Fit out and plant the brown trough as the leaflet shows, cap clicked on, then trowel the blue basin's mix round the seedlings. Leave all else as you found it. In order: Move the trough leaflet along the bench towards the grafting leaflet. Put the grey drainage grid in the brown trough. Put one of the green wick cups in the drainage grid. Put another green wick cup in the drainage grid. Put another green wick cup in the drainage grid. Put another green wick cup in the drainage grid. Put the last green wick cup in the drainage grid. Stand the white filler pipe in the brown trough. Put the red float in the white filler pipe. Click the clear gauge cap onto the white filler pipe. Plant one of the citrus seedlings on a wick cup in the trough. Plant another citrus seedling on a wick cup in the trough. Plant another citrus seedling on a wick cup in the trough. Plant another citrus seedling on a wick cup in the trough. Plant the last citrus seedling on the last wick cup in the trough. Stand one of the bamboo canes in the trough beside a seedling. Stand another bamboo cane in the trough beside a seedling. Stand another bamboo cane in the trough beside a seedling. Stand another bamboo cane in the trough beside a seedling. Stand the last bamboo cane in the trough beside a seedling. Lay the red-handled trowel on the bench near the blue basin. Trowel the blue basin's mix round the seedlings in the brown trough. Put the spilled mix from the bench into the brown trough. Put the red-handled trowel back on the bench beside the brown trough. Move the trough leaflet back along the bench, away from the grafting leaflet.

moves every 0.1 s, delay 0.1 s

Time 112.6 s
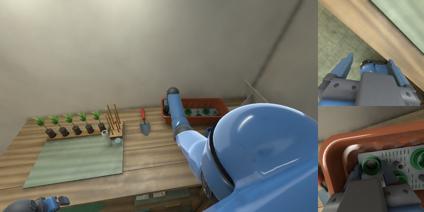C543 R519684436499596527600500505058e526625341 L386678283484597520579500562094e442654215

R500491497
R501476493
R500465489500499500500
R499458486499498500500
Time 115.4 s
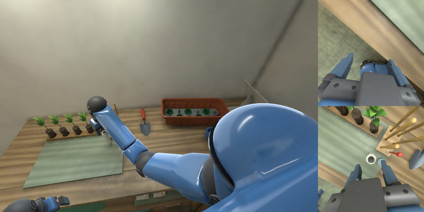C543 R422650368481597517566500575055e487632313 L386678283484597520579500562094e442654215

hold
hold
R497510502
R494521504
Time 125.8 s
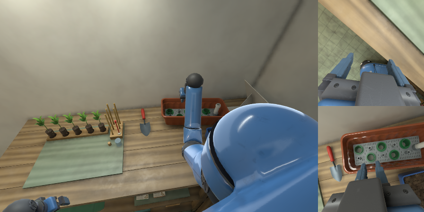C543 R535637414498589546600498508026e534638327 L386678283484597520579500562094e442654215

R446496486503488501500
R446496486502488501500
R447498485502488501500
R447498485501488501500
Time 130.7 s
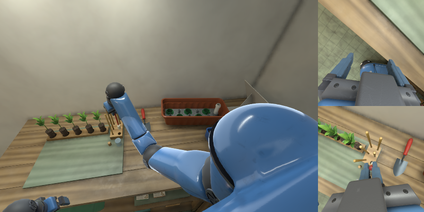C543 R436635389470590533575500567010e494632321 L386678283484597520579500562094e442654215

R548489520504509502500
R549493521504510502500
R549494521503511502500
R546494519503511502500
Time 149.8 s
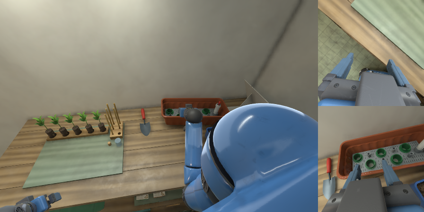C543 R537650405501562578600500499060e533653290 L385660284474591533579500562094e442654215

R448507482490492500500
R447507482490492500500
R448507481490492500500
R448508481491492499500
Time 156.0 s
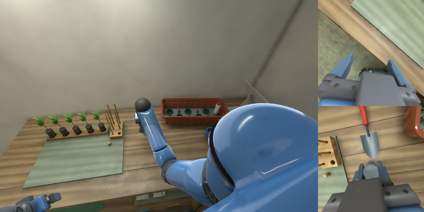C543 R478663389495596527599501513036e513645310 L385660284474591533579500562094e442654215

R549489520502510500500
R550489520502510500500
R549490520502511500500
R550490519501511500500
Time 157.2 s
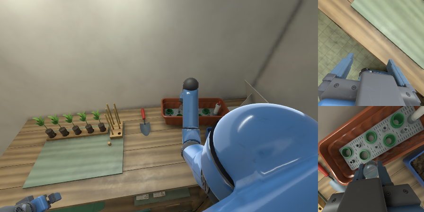C543 R546651414510595529593502464036e535636329 L385660284474591533579500562094e442654215

R551491514498512500500
R551493513498512500500
R552495513499512500500
R552497514499511500500
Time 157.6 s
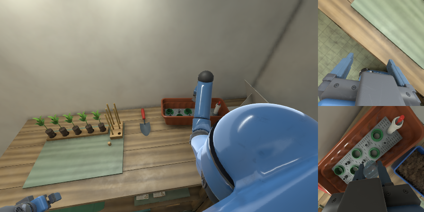C543 R569647420514596523585501447036e546628337 L385660284474591533579500562094e442654214

R551499516499510500500
R550502516500510500500
R549507517501510500500
R545510517501509499500
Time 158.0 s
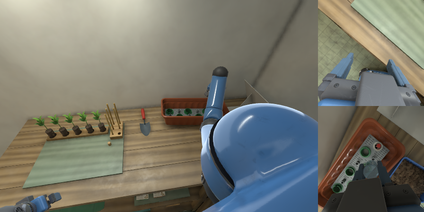C543 R592647427517597518574500433036e557616344 L385660284474591533579500562094e442654214

R526507510
R508502503
R499500500500500500500
R498499500
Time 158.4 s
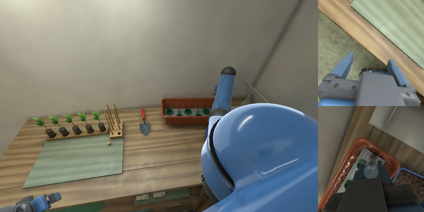C543 R604651431519597517569500428036e563607348 L385660284474591533579500562094e441654214

hold
R500501500
R498509499
R497516498
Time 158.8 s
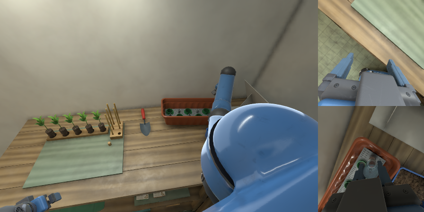C543 R604650431518597517569500427036e563607348 L385660284474591533579500562094e442654215

R497515499501500499500
R499510500
R500509499500500500500
R500510499
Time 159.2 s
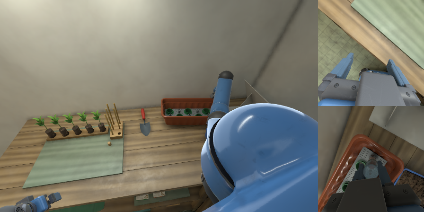C543 R603656431519596518569500427036e562610347 L385660284474591533579500562094e442654214

R500514499
R500517499
R499518499
hold
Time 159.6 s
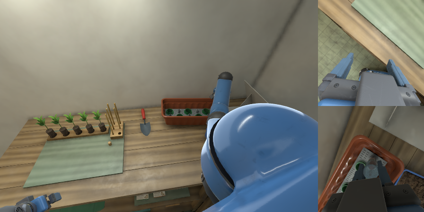C543 R604657432521596519569500427036e562610348 L385660285474590534579500562094e442654216

hold
hold
R500513499
R499509499
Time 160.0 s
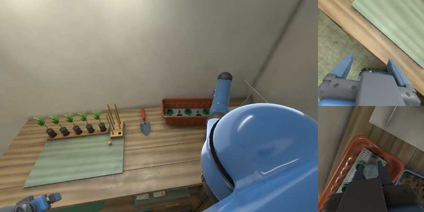C543 R604657432521596519569499427036e562610348 L385660285474590534579500562094e442654216

R500505500
R500502500
R500501499
hold
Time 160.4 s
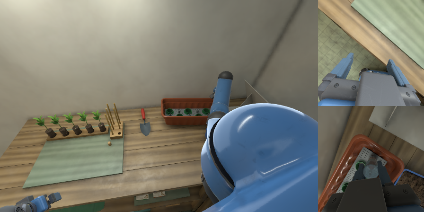C543 R603656431520596518569500427036e562610347 L385660284474591533579500562094e442654215

hold
hold
R501496500
R501493500
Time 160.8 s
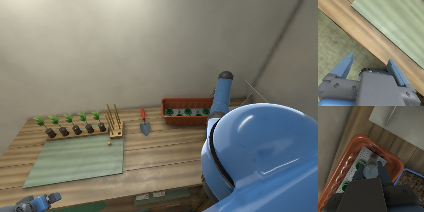C543 R603656431519597518569500427036e562610347 L385660284474590533579500562094e442654215

R501498501500501501500
R500507500
R500511499500500500500
R500511500
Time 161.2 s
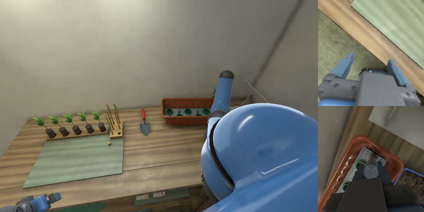C543 R603656431518597517568500427036e562609347 L385660284474591533579500562094e442654215

R500511500
R500513499
R500513499
hold
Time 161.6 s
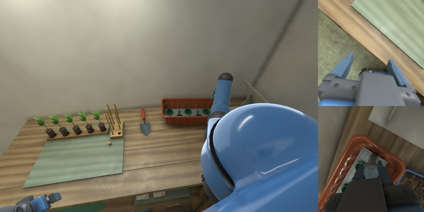C543 R604659432519596518568500427036e563609348 L385660284474590534579500562094e442654215

hold
R500508500
R499504500
R499499499
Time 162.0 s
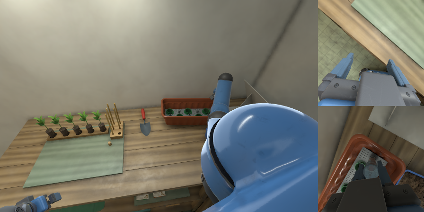C543 R604659431519596518568500427036e562609348 L385660284474590534579500562094e442654215

R499495499
R500494499
hold
hold
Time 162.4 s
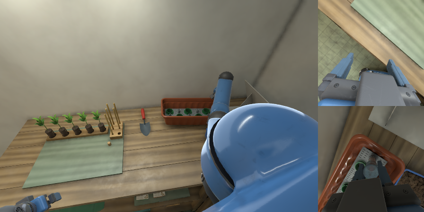C543 R603658430518597517568500427036e562609347 L385660284474591533579500562094e441654214

hold
hold
R500503500
R499505500499499500518
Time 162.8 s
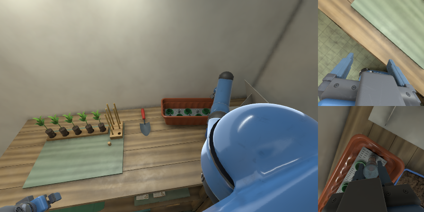C543 R604658430518597517568500427036e562609347 L385660284474591533579500562094e441654214

R499503500
R500500500500500500500
R500500500
hold
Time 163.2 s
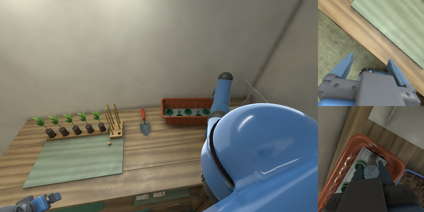C543 R603659431518597517569499427047e562609347 L385660284474591533579500562094e442654215

hold
R500497499
R497485497
R493472494
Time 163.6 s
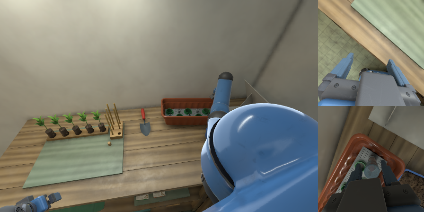C543 R603658430518597517569500427054e562609347 L385660284474591533579500562094e442654214

R486467489501498499500
R479469483501496498500
R469479477502494498500
R461488474504492497500
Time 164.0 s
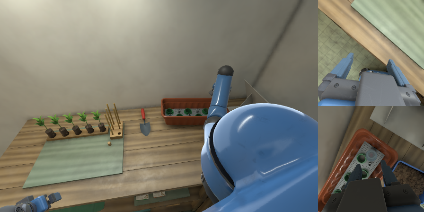C543 R596644425520596520572500430054e559615344 L385660284474591533579500562094e442654215

R457494473504490496500
R455497475505489496470
R454499476505489496500
R453500477506490496500
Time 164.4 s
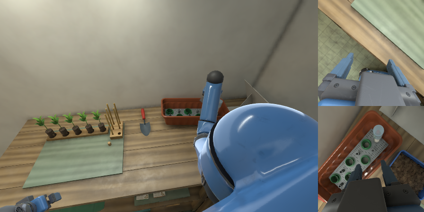C543 R577641413522593530582500442053e548631333 L385660284474591533579500562094e442654215

R453501479506490497500
R452501479505490498500
R452501479504491498500
R452501479504491498500
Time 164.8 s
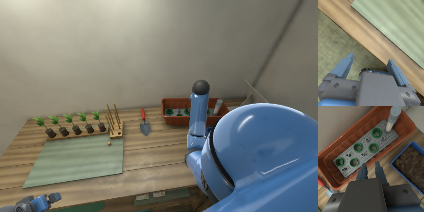C543 R555641404521588542589500455024e538641321 L385660284474591533579500562094e442654215

R452501479504492499500
R451502480503493499500
R451501481503494499500
R451501482503494499500
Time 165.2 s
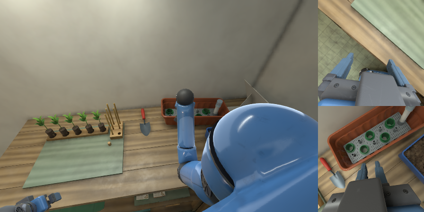C543 R534642395518585549594500466024e530647310 L385660284474591533579500562094e442654215

R450501482502494500500
R450501483502494500500
R450501484502495499500
R450501485501496500500
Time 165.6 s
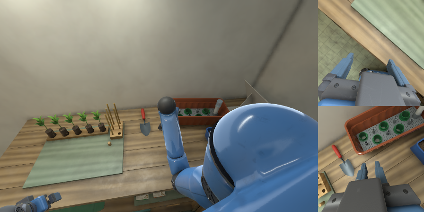C543 R511642387514583554597500474024e523650302 L385660284474591533579500562094e442654215

R450501486501496500500
R450501487502496500500
R450501487501496500500
R450501487501496499500
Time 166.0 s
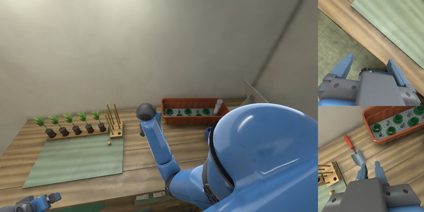C543 R489643381512581557598500480024e516649299 L385660284474591533579500562094e442654215

R449501487501496499500
R449502487500496499500
R449502488500496499500
R450503489500496499500
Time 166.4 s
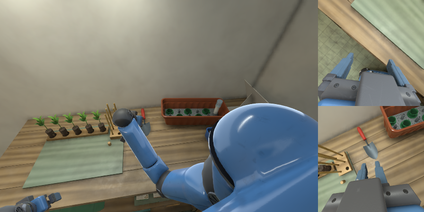C543 R466643375511581558599498485024e507647299 L385660284474591533579500562094e442654215

R449504491500495498500
R448504494501494498500
R448505498503492499500
R449507503505491500500
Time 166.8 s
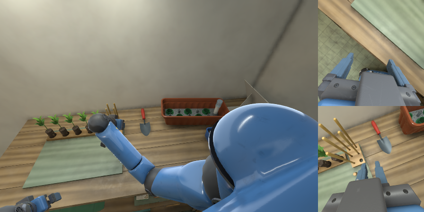C543 R443645372509580560600495493024e495643300 L385660284474591533579500562094e442654215

R449509509506490502500
R449511514507488503500
R451514519509487504500
R455517523509487505500
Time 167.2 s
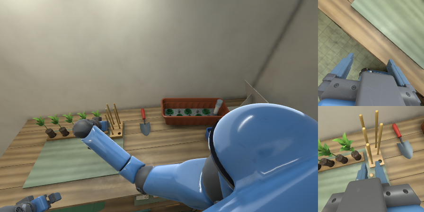C543 R420650377497573568600496509024e487638300 L385660284474591533579500562094e442654215

R463523527508489505500
R473526528506492504500
R486517518504495502500
R497506507
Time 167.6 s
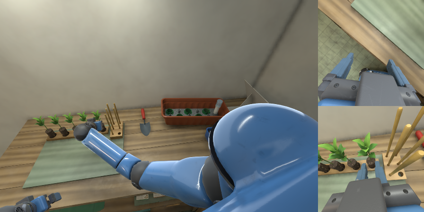C543 R405660387484565574598499522024e483634303 L385660284474591533579500562094e442654214

R501500501500499501500
hold
hold
R499506510
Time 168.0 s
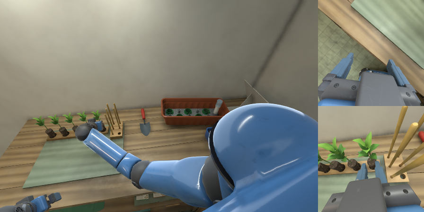C543 R405660388482565574597500523024e483634304 L385660284474591533579500562094e442654215

R496513518501500500500
R496514518
R497512514
R497510513
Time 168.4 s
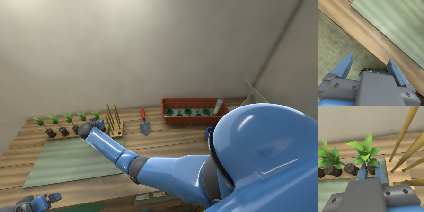C543 R403666394482564575597500523024e481632307 L385660284474591533579500562094e442654214

R497510512
R498506508
hold
hold
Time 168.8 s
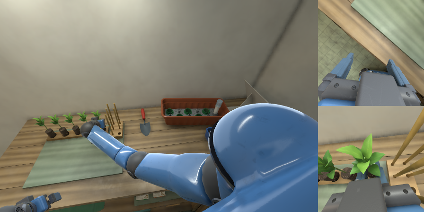C543 R402669399482564575597500523024e479628310 L385660284474591533579500562094e442654214

R500499499500500501497
hold
R501499500500500500500
R501500500500500499497
R500500500
